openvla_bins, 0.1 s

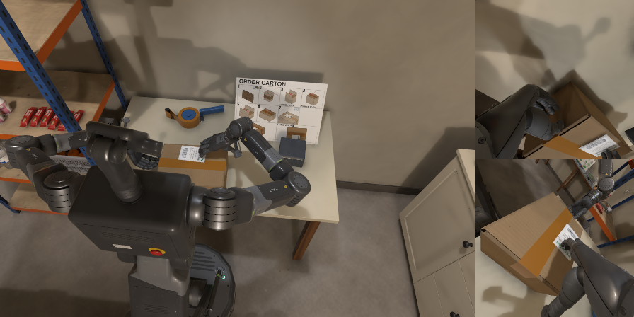R -73 -14 1362, 9 45 89, -100 5 7, 96, tips 15 -36 106, 21 130 107, 4 130 108, -13 131 104, -31 125 83. L -356 -3 1391, 95 28 14, 28 -53 -80, 20, tips 15 -29 124, 20 -65 125, 4 -65 125, -12 -65 121, -28 -67 109. Base. Camera 2047, 0 -57 -82

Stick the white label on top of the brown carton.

128 128 128 128 128 128 255 128 128 128 128 128 128 128 128 128 128 128 128 128 128 128 128 128 128 128 128 128 53 128 128 128 128 128 128 128 128 128 128 128 128 128 128 128 128 128 128
